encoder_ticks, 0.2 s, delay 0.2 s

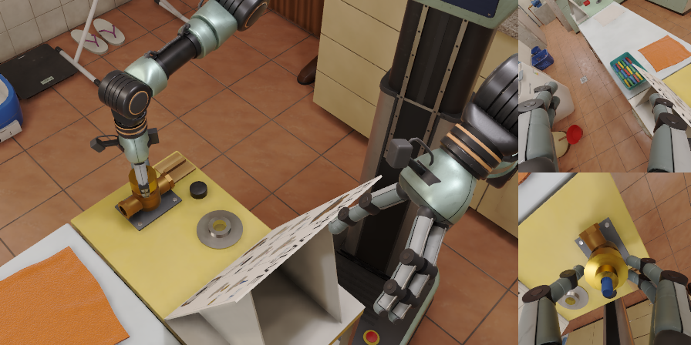R joints 4 23 84 23 -88 127, 437 -389 96, 0 0 -100, -64 -77 0, 59, tips 0 -37 145, 12 39 146, -12 38 146. L joints 26 -7 123 10 -103 49, 590 152 484, 70 -28 -66, -60 -72 -34, 126, tips 0 75 145, 12 -74 147, -12 -74 147. Torso joints 931. Base. Camera 938 245 1036, -53 -36 -77, -57 82 1
2093,2309,3003,2307,1046,3498,59,0,-37,145,12,39,146,-12,38,146,2339,1972,3452,2162,881,2601,126,0,75,145,12,-74,147,-12,-74,147,931,0,0,2048

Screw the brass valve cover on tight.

2089,2311,3006,2311,1045,2915,61,0,-39,145,12,38,146,-12,39,146,2339,1972,3452,2162,881,2601,126,0,75,145,12,-74,147,-12,-74,147,931,0,0,2048
